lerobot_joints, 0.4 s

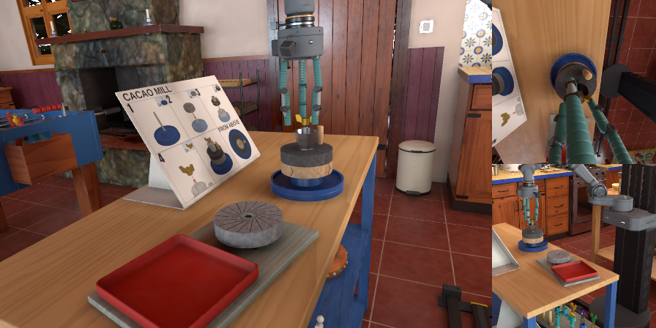R joints 50 -31 35 77 -23 80 5, 557 -266 174, -1 0 -100, -74 -68 1, 58. Torso joints 717. Camera 320 511 334, 43 -85 -32, -90 -43 -7
{"j1.pos": 50.5, "j2.pos": -30.6, "j3.pos": 35.5, "j4.pos": 77.4, "j5.pos": -22.9, "j6.pos": 79.8, "j7.pos": 5.0, "grip.pos": 45, "t1.pos": 717.0}

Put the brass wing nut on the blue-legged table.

{"j1.pos": 51.5, "j2.pos": -32.2, "j3.pos": 33.3, "j4.pos": 81.3, "j5.pos": -22.1, "j6.pos": 77.6, "j7.pos": 6.2, "grip.pos": 45, "t1.pos": 717.0}
